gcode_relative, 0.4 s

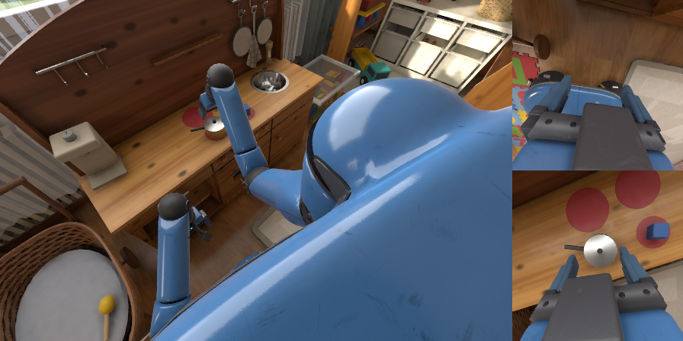R 641 -383 645, 50 -9 -86, -17 -99 0, 79. L 386 -57 453, 0 0 -100, 0 -100 0, 94. Camera 80 -50 1181, 39 -39 -83, -71 -70 0

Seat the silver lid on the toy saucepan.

T1 G91 G1 X-28.9 Y9.0 Z27.1 A0.0 B-0.1 C0.0 S92.3
